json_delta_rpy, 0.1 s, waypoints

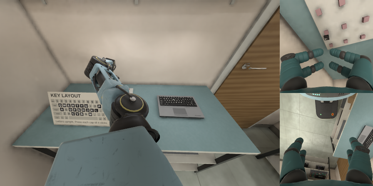R 283 -6 1236, 0 0 -100, 0 100 0, 112, tips 19 -66 131, 19 66 131, -19 66 131, -19 -66 131. L -57 816 857, -23 15 -96, -55 -83 0, 12, tips 19 14 109, 19 -14 109, -19 -14 109, -19 14 109. Base. Head 77 42. Camera 67 85 1376, 16 72 -68, 98 -22 0

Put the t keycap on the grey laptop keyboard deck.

{"right": {"position": {"x": 2.0, "y": -0.4, "z": 0.0}, "rotation": {"roll": 0.1, "pitch": 0.1, "yaw": 0.0}}, "left": {"position": {"x": -0.4, "y": -2.0, "z": -6.0}, "rotation": {"roll": 0.0, "pitch": 0.2, "yaw": 5.3}, "thumb": {"thumb_x": 0.0, "thumb_y": -0.8, "thumb_z": -0.3}, "index": {"index_x": 0.0, "index_y": 0.6, "index_z": -0.2}, "middle": {"middle_x": 0.0, "middle_y": 0.0, "middle_z": -0.1}, "ring": {"ring_x": 0.0, "ring_y": 0.3, "ring_z": -0.4}}, "base": {"forward": 0.6, "left": -0.2, "turn_left": 0.0}, "head": {"pan": -1.0, "tilt": -0.2}}
